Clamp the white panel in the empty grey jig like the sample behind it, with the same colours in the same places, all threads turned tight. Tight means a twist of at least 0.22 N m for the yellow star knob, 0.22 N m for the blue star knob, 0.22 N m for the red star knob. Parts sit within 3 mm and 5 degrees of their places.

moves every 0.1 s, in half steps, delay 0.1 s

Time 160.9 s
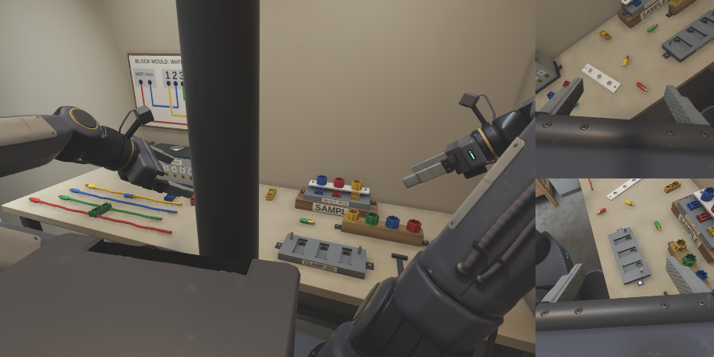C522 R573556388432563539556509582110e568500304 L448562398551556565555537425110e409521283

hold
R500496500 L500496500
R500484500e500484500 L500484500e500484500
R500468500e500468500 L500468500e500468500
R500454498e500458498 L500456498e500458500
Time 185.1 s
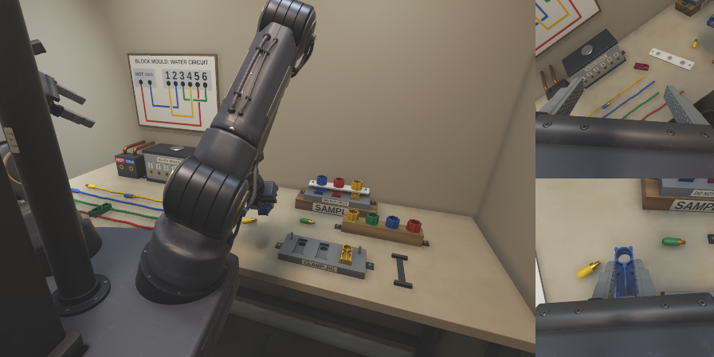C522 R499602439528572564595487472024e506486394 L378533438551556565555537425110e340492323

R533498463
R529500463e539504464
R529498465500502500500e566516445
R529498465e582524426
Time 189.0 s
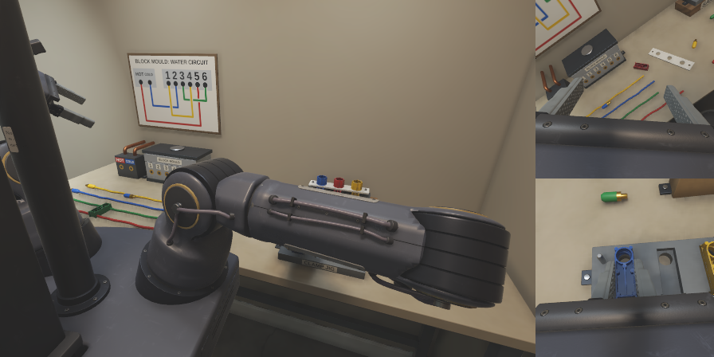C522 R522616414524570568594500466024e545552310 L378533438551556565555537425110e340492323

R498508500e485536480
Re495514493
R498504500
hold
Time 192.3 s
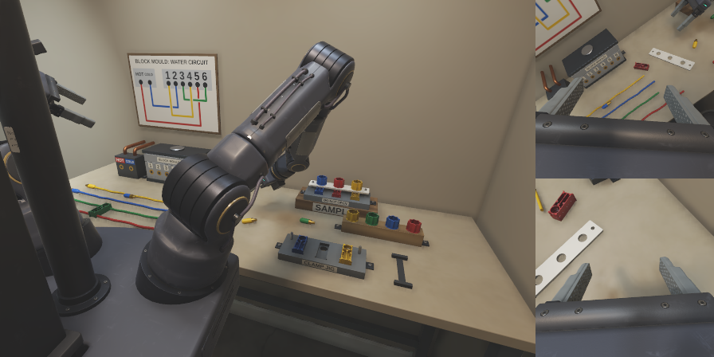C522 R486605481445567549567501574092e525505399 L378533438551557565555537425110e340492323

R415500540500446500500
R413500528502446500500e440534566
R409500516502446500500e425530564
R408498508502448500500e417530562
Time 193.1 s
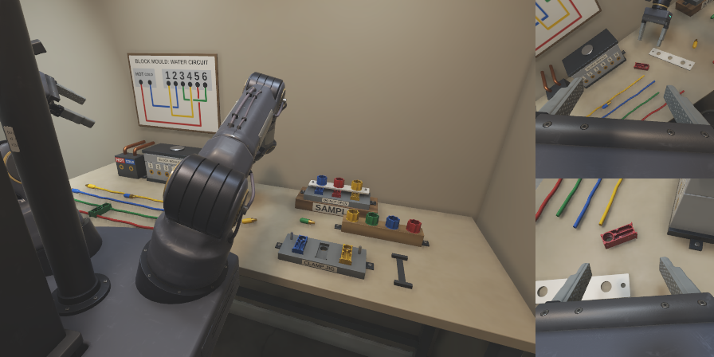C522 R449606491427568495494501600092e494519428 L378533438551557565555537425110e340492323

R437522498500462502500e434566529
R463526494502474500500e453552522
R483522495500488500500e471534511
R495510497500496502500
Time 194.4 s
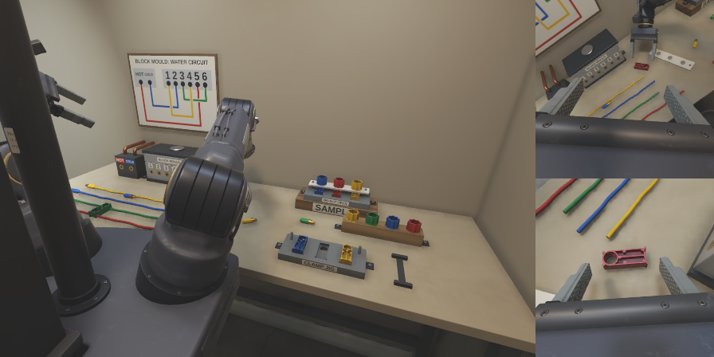C522 R433615489430568477469500595092e476534435 L378533438551556565555537425110e340492323

R474522490
R483516493
R493508495
hold
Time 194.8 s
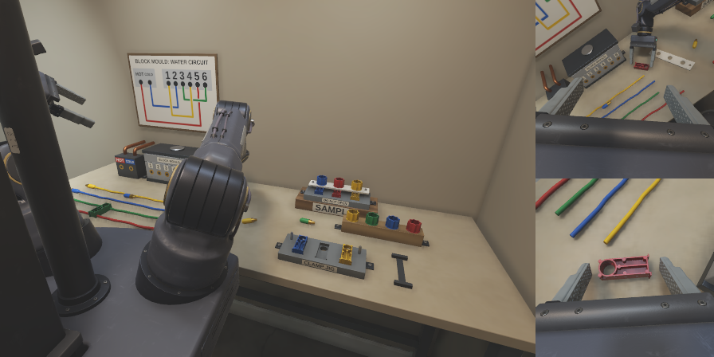C522 R428619487430568477469500595092e474536436 L378533438551556565555537425110e340492323

hold
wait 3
R503498495
hold
R502498498
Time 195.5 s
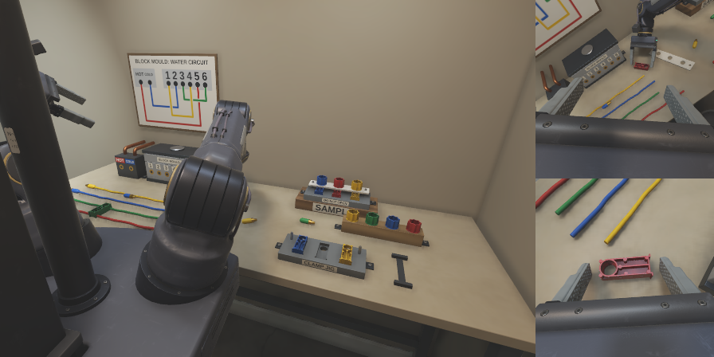C522 R428619487430568477469500595092e474536435 L378533438551556565555537425110e340492323

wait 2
R502498498500500500460
R502498498500500500460
R500498498500500500460
hold
R500498498500500500460
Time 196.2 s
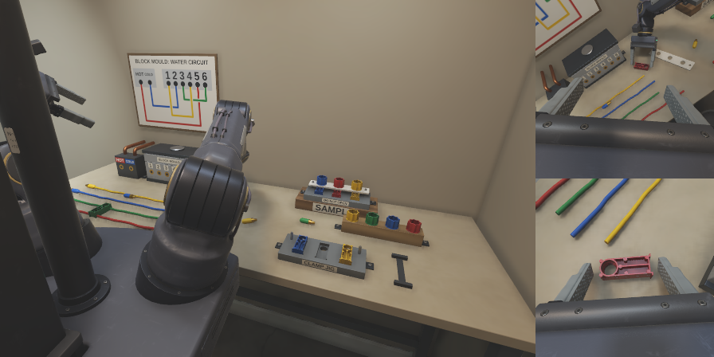C522 R428619487430568477469500595081e474536435 L378533438551556565555537425110e340492323

R502498498500500500460
R502498498500500500490
R502498498502500500490
R502498498502500500490
hold
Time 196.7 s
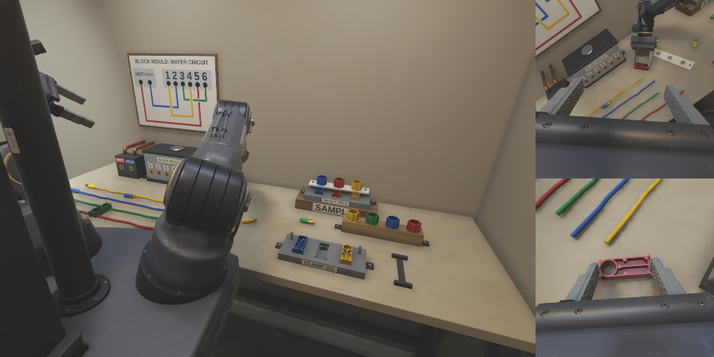C522 R428619487430568477469500595069e474536435 L378533438551556565555537425110e340492323

hold
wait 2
R506468499500514500500
R514440502500530500500
R535436505502548500500
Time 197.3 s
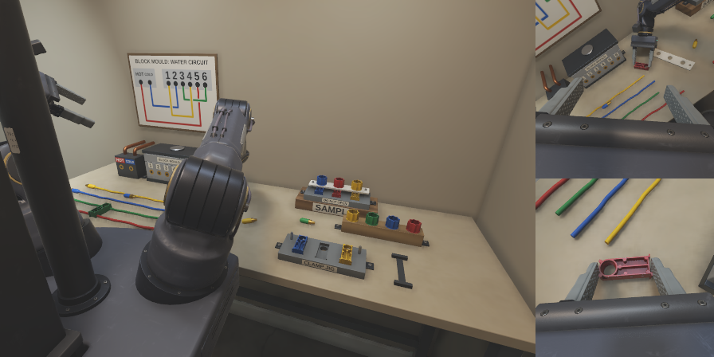C522 R429618487430568480472500596069e474533435 L378534438551557565555537425110e340492323

R556458505502562498500
R572476505501570496500
R578490504501570496500
R582496503501572496500
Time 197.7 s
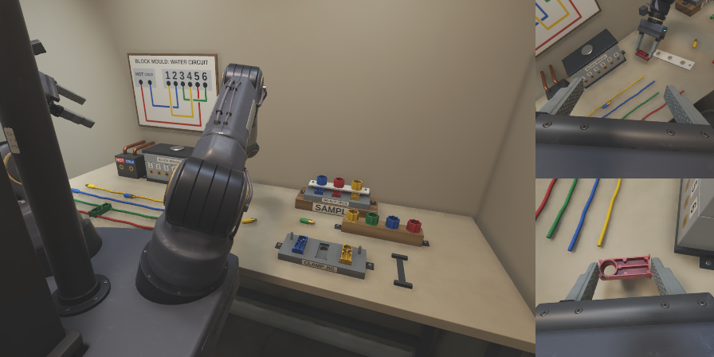C522 R439608489428569511514499599069e483512426 L378533438551556565555537425110e340492323

R581496501499572496500
R583496499499572496500
R581496497499568496500
R570498493499558496500e567488465
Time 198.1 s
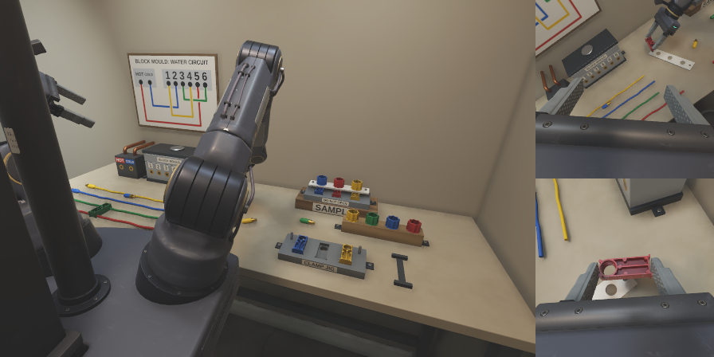C522 R458607489449571549567497574069e496501415 L378533438551556565555537425110e340492323

R553498490500546498500e541488475
R545500487498538498500e486480490
R545498487498538498500e429468499
R560498481497552496500e383462504
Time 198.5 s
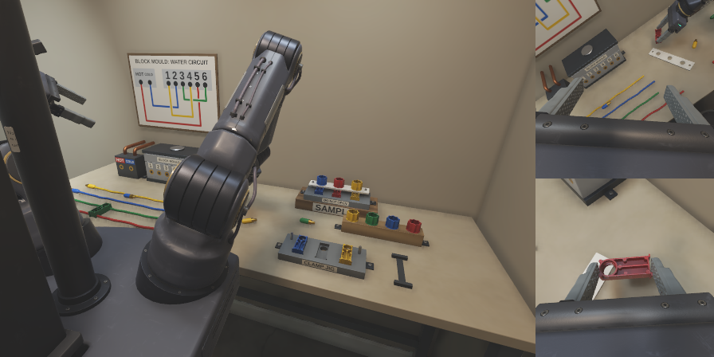C522 R468607488466572561585497552069e500498412 L378533438551557565555537425110e340492323

R573494472499564496500e357468504
R583492461499570496500e346482500
R586492452499572496500e349498495
R584492442499574496500e371506492
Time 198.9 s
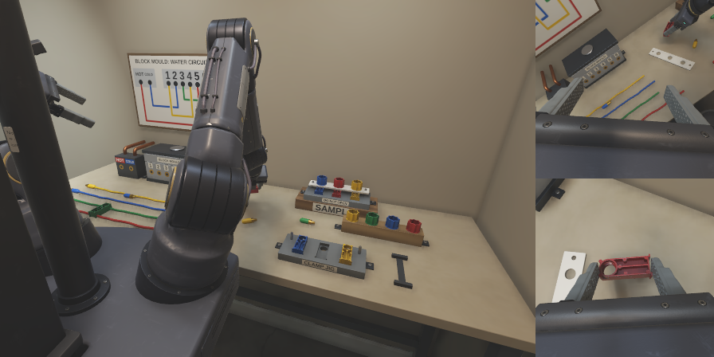C522 R482607482494573568599496512069e473492413 L378533438551557565555537425110e340492323

R581492435500574498500e393510488
R579494425498574498500e409514488
R576496417496572499500
R575496407496572501500
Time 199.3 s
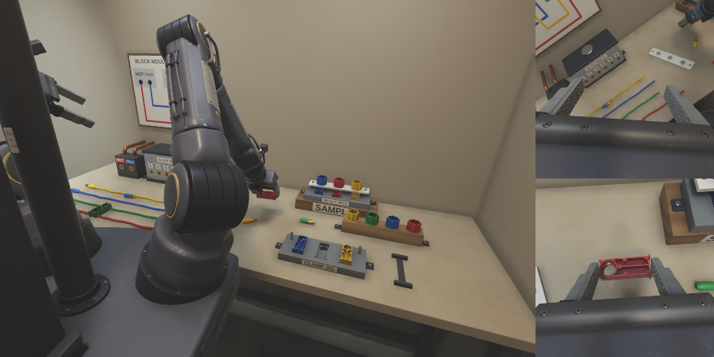C522 R499605468530574560592495461069e451494410 L378533438551557565555537425110e340492323

R571496400498572500500
R566496394498572500500
R566496390498572500500
R564498391496570501500
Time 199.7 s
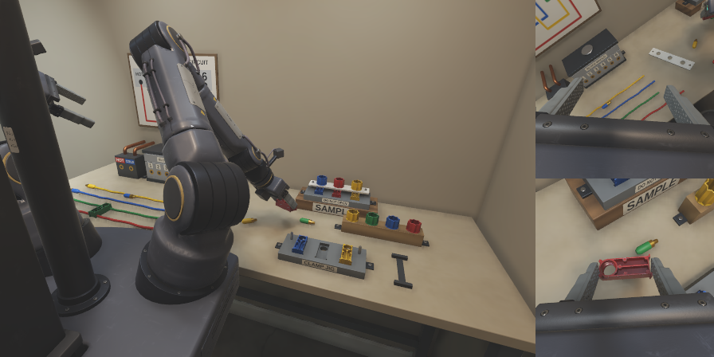C522 R516604445557576532555494417069e438499409 L378533438551556565555537425110e340492323

R562498391496568503500
R560498389498568502500
R558500392498568502500
R551506401498566502500e526530538
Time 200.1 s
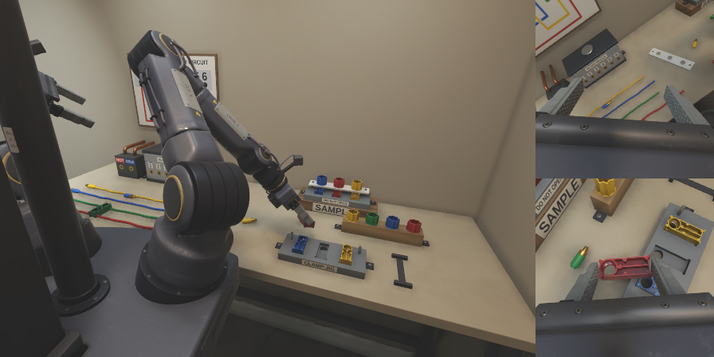C522 R529604422564577500508493401069e440503413 L378533438551556565555537425110e340492323

R542512417498560502500e533534541
R526522443498546502500e528536538
R513526470500530502500e519534529
R504518489500514500500e507524517
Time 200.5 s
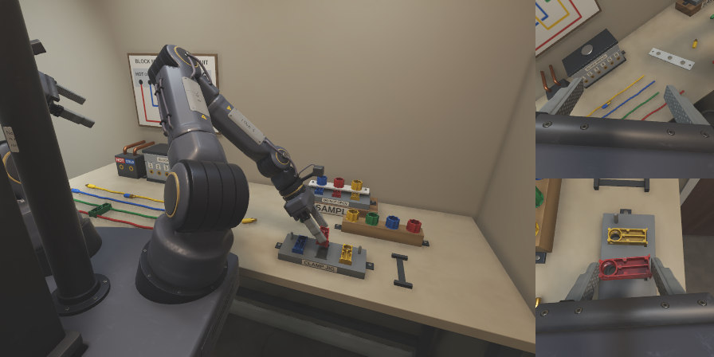C522 R536607408558578477472492404069e445508420 L378533438551556565555537425110e340492323

Re503508506
hold
R500500500
hold
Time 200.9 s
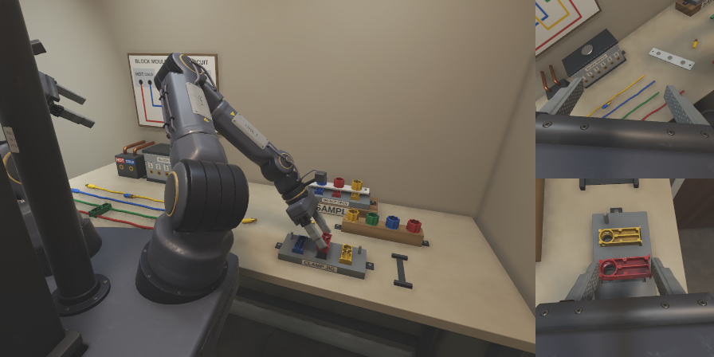C522 R536609406556578473466492406069e446511422 L378533438551556565555537425110e340492323

hold
hold
R500500500
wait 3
R498512500500500502500
R494524503
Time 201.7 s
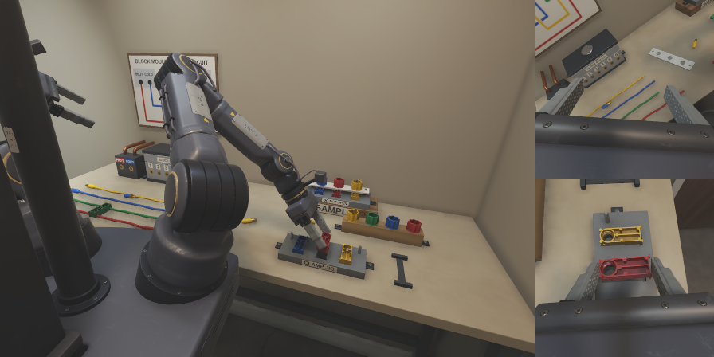C522 R536610407556578473466492406069e446511422 L378533438551556565555537425110e340492323

R496522501
R500514500
R504508497500500498500
R508504499497500492500
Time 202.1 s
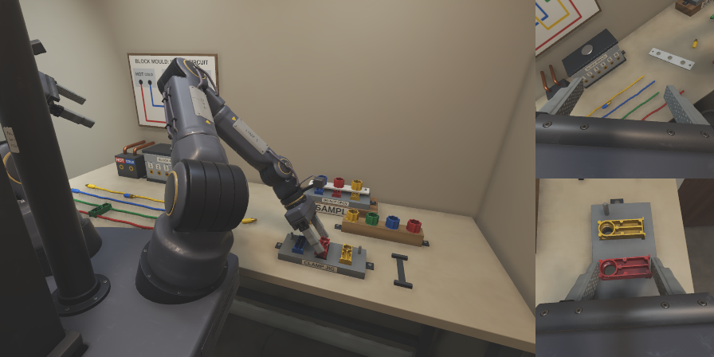C522 R536614407556578473466492406069e447514424 L378533438551556565555537425110e340492323

R504502501493498483500
R501502504492498475500
R498502502499498478500
R498504502506498489500
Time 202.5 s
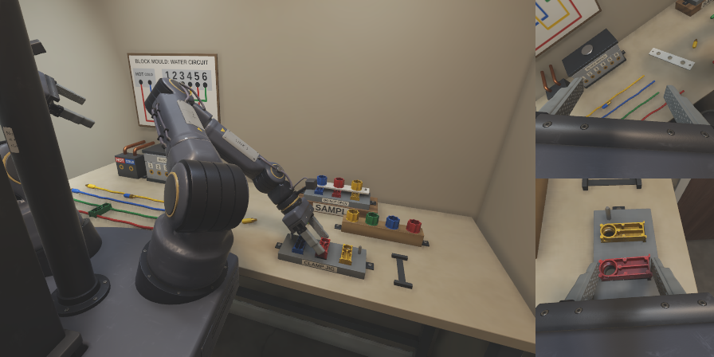C522 R536614407567568470466493406069e435527424 L378533438551556565555537425110e340492323

R498506500512500496500
R498508500512500496500
R498508500
R498508498
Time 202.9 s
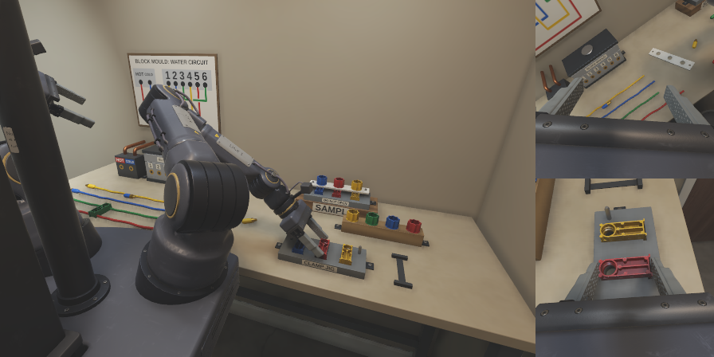C522 R536616407569567475467499406069e434528424 L378533438551556565555537425110e340492323

hold
R500504498
hold
hold
R500502500500500502512
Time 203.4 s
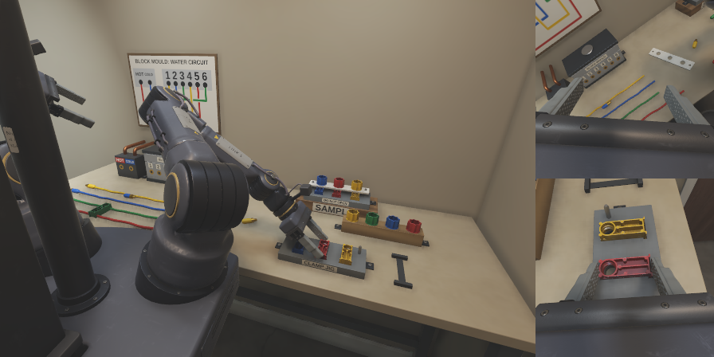C522 R535616407570567475467500406069e433529424 L378533438551556565555537425110e340492323

hold
hold
hold
hold
hold
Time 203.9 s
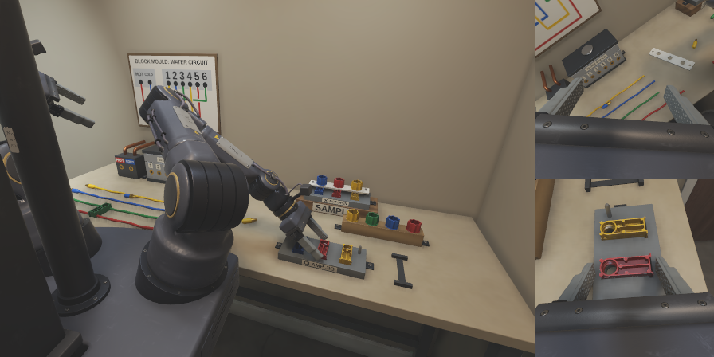C522 R535617408569568475467500406081e434529424 L378533438551556565555537425110e340492323

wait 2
R486470504500494502488
R472442513500484502500
R448438530500464500500
R430456545500450500500
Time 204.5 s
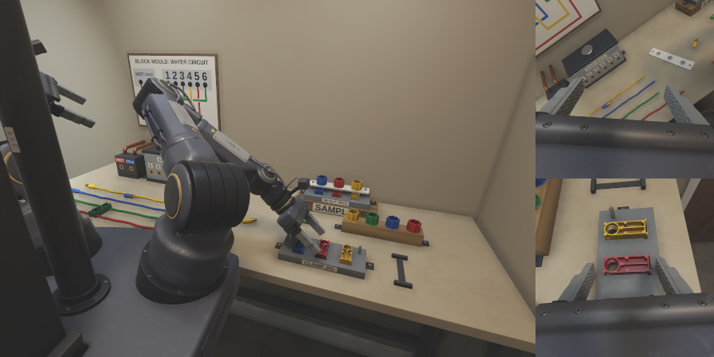C522 R532611409570568479472500404081e430522420 L378533438551557565555537425110e340492323

R418476555500440500500
R414492556502438500500
R414502558500438500500
R412504558500438500500
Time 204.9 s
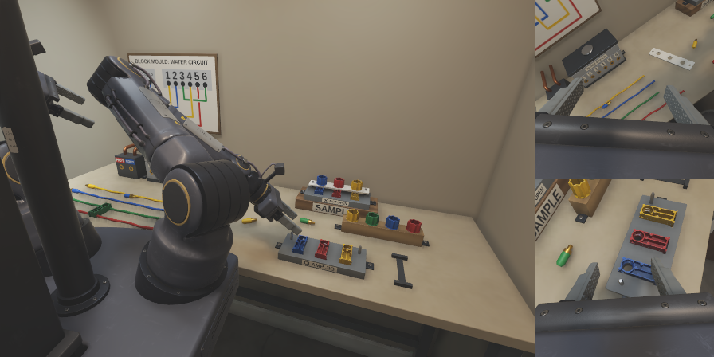C522 R516605420573568509512500401069e417513403 L378533438551556565555537425110e340492323

R414504556500438502500e480474450
R410502557500438502500e491470457
R408502559500436502500e499472466
R408502557500438500500e503478477
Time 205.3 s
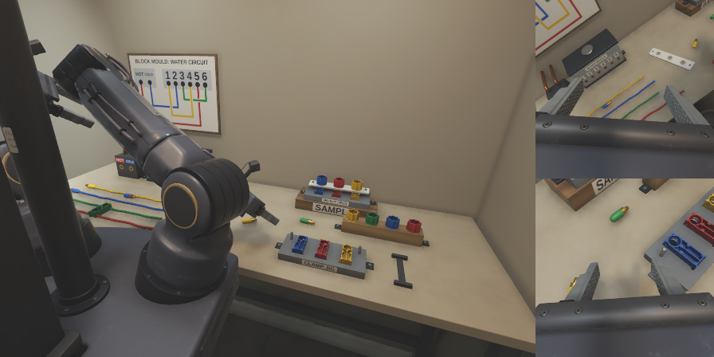C522 R497605432561569540555500416069e411508391 L378533438551556565555537425110e340492323

R409504555500438502500e506480489
R407502553500438502500e512482496
R405504551500438502500e517482503
R407504551500438502500e523484515
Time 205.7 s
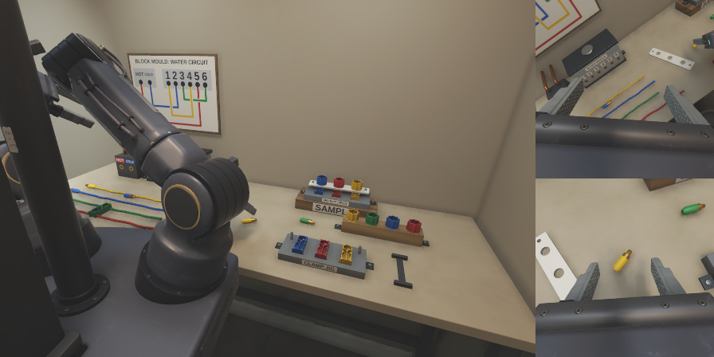C522 R477606444537569563586500449069e411504388 L378533438551556565555537425110e340492323

R413512550500440500500e523496529
R428520544500448500500
R453528534500460502500
R479530521500474502500
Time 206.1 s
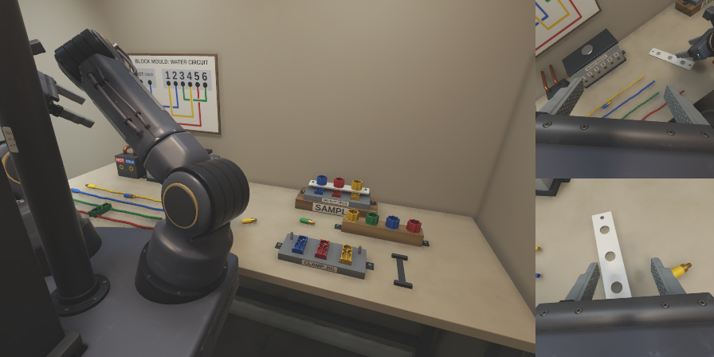C522 R458608454508569572599500489069e415503392 L378533438551556565555537425110e340492323

R495520509
hold
R502500498500500500500
hold
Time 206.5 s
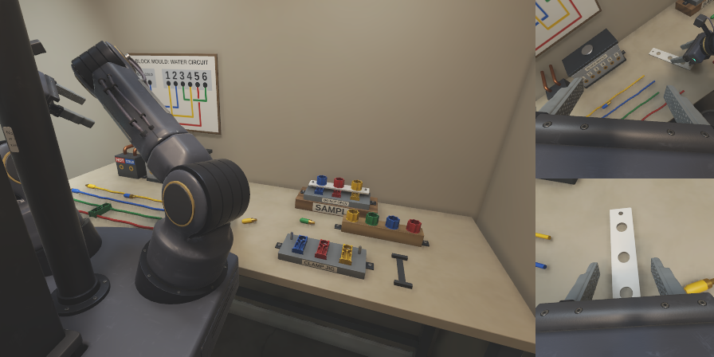C522 R455613457499569573600500501069e416507398 L378533438551556565555537425110e340492323

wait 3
R504498499
hold
hold
R502500498
hold
R499508506
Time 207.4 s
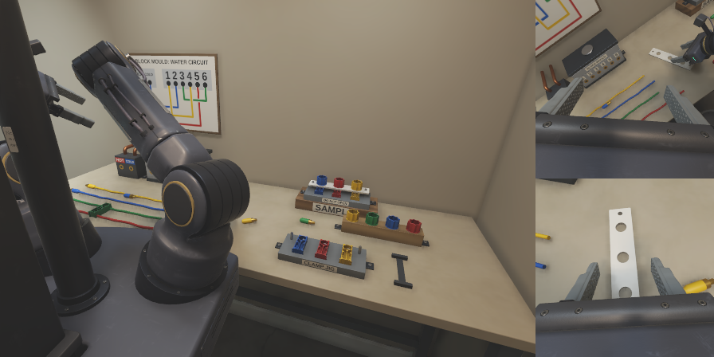C522 R455613457499569573600500501069e417507398 L378533438551556565555537425110e340492323

R497522519
R496532529
R499534533
R498528529
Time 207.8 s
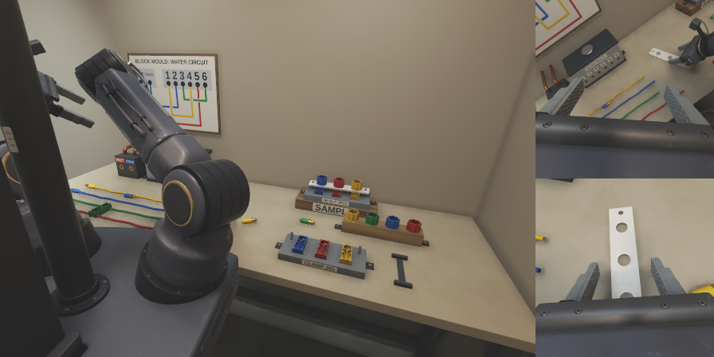C522 R454618462499569573600500501069e416513403 L378533438551556565555537425110e340492323

R499522522
R500512512
hold
R502500500
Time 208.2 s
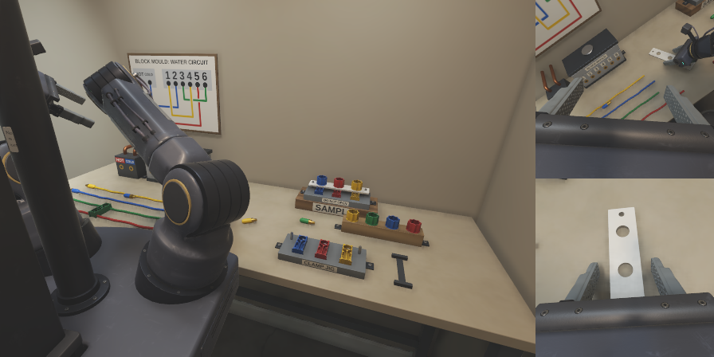C522 R454622466499569573600500501069e416516405 L378533438551556565555537425110e340492323

R502500500500498500500
hold
hold
R502500500500500500460
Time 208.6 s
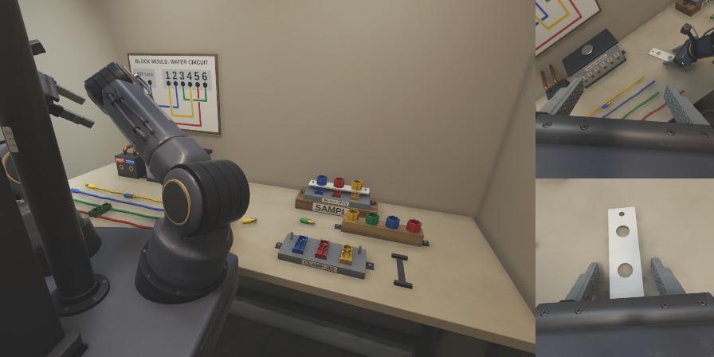C522 R454622466499569572600500502069e416516405 L378533438551556565555537425110e340492323

R502500500500500500460
R502500500500500500460
hold
R502500500500500500460
R502500498500500500460
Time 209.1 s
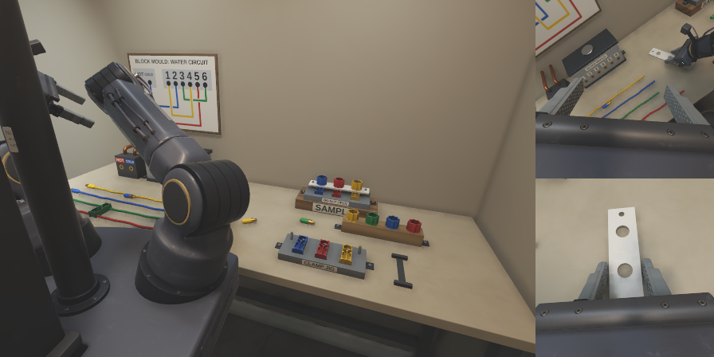C522 R454622466499569572600500502043e416516405 L378533438551556565555537425110e340492323

R502500498500500500490
R502500500500500500490
R502500500500500500490
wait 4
R508468497500508500500
R517440491500520500500
R545436475500534500500
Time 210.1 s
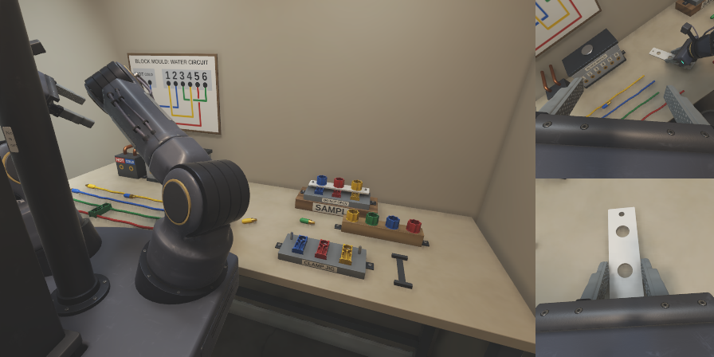C522 R455618466501569572600500498043e417510401 L378533438551556565555537425110e340492323

R572454458502546500500
R589470450502554500500
R595484447500556500500
R599490444500558500500
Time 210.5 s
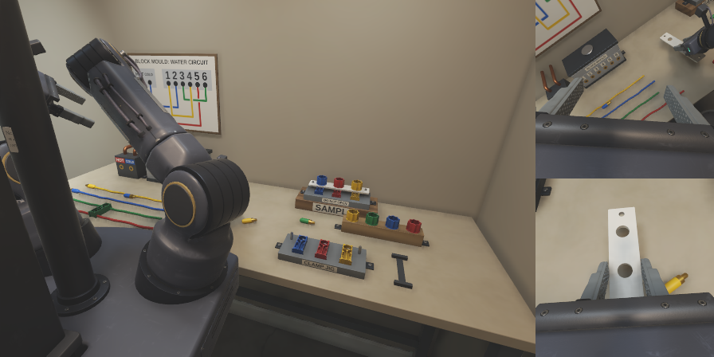C522 R467609459522569569595500470043e415506395 L378533438551556565555537425110e340492323

R594490443500556500500e496506499
R592490443500556500500e501506504
R596490440500556500500e504508512
R594490441500556498500e505512517
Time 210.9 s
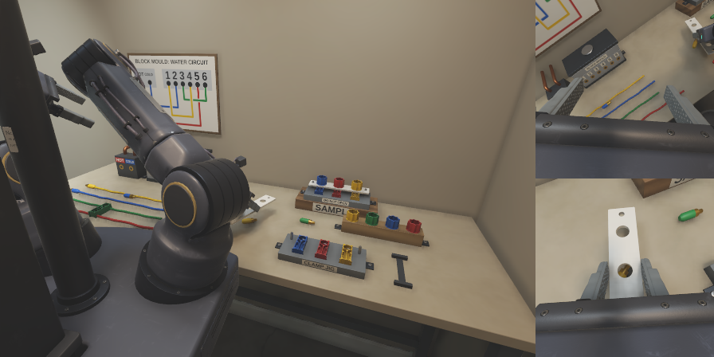C522 R487607447547569555575501434043e415506395 L378533438551556565555537425110e340492323

R592490439500554498500e510514525
R591492437500556500500
R592492439500556500500
R588490440500556500500
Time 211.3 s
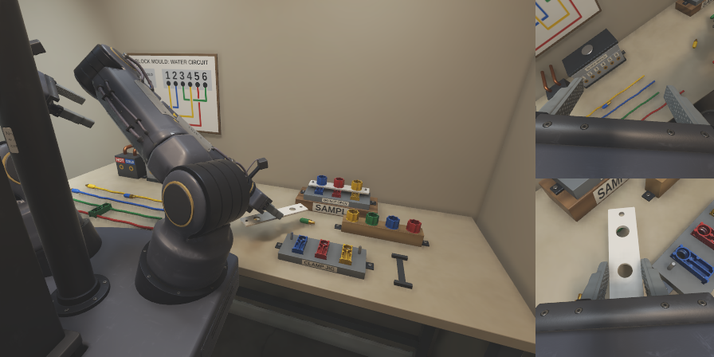C522 R509605433567569528538501408043e419509402 L378533438551556565555537425110e340492323

R589490437500556500500
R587490438500556500500
R584492440500554500500
R575500446500550500500
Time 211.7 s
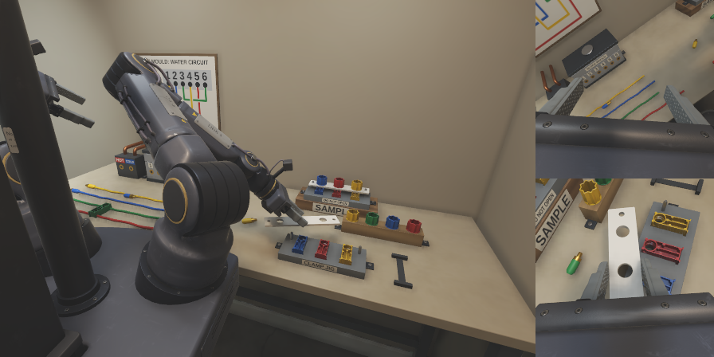C522 R525604422572569502503500400043e425512411 L378533438551556565555537425110e340492323

R562510454500546500500
R538520470500534498500
R518524483500522498500
R505516493500510500500
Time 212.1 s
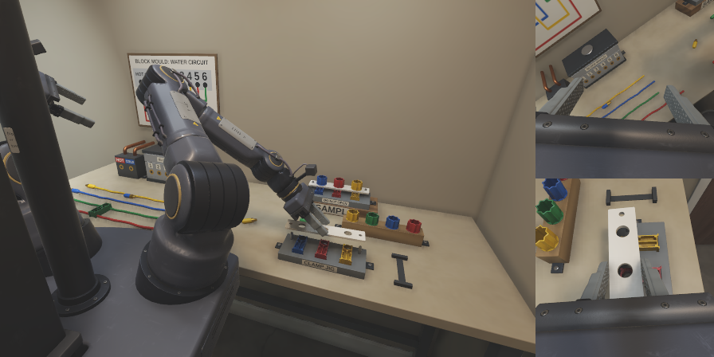C522 R538606412569569479470500405043e435518421 L378533438551556565555537425110e340492323

hold
hold
hold
hold
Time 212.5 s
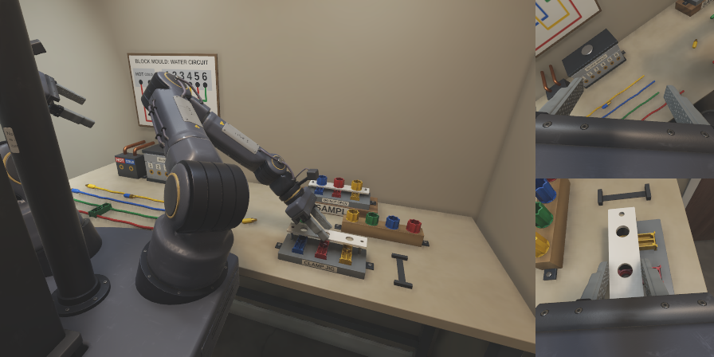C522 R539608412568569476466500406043e437521423 L378533438551556565555537425110e340492323

hold
hold
R500500498
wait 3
R498508500
R498518500500498498500
R500522500e491528507
R500516500
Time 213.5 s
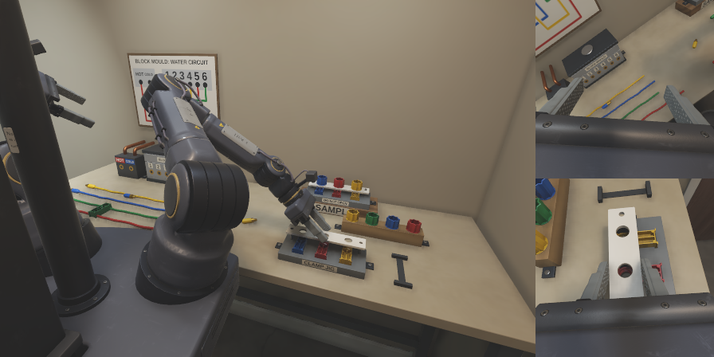C522 R538610412569569476467500406043e436523423 L378533438551556565555537425110e340492323

R500514500
R500512498
hold
hold
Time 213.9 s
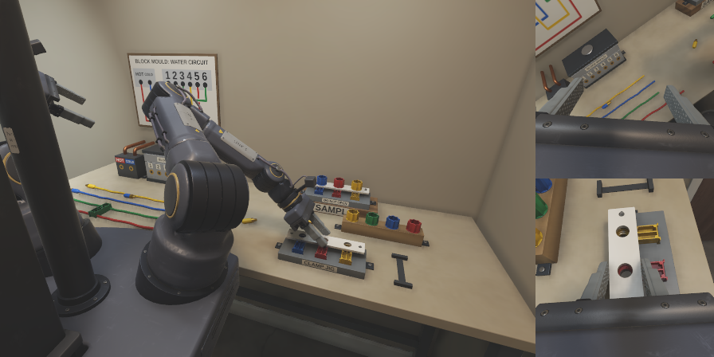C522 R538613412569568476467500406043e436526424 L378533438551556565555537425110e340492323

hold
R502500498500500500517
hold
hold
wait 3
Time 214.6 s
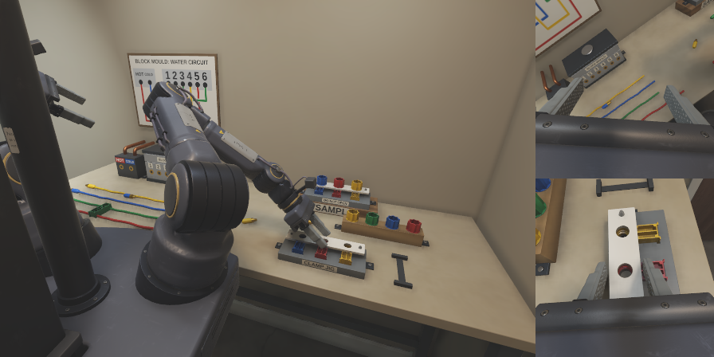C522 R538614412569569476467500406055e436526425 L378533438551556565555537425110e340492323

hold
hold
R494470503501502504487
R493442507503504508500
R518436513507508517500
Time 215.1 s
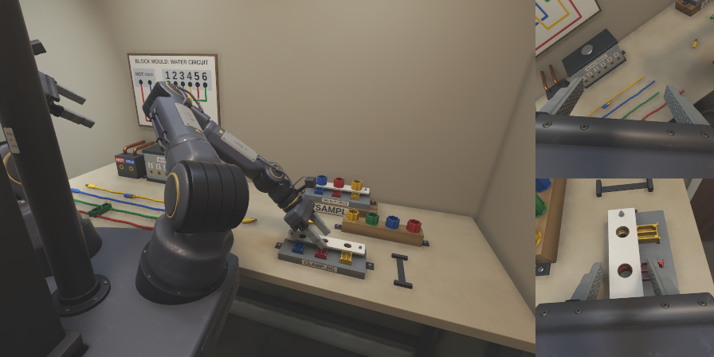C522 R538612412568569476467500406060e436524424 L378533438551557565555537425110e340492323

R555450514508512525500
R585470515510514527500e636428505
R598484515512514526500e648448503
R600490517514514526500e649464495
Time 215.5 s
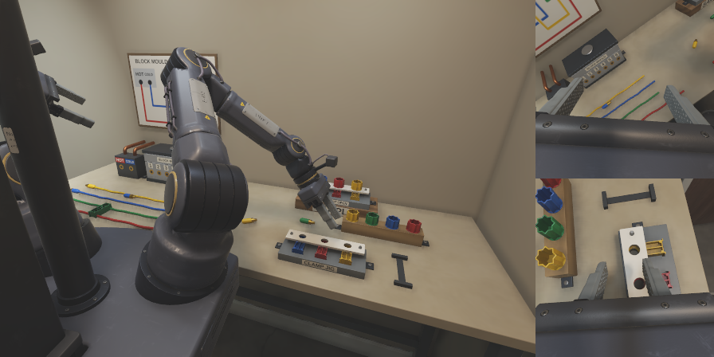C522 R550600416552582475458499409047e462504422 L378533438551556565555537425110e340492323

R600490517514514526500e644476486
R600490517516514526500e639490480
R600490517516514526500
R600488519518514524500
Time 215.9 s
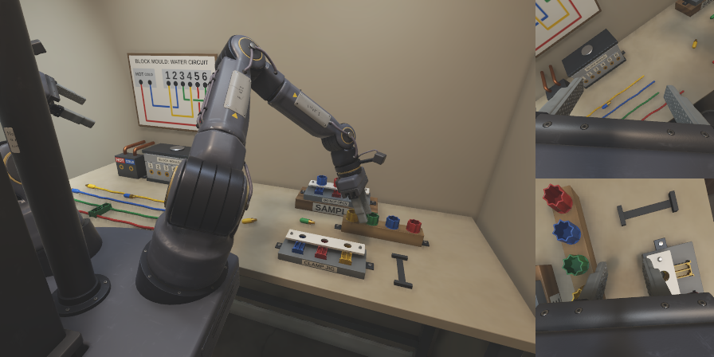C522 R571599420533592480449500414047e491502418 L378533438551556565555537425110e340492323

R602488518518516524500
R600488519518516524500e623546469
R596490519518514524500e616562468
R592500520520512523500e613576460
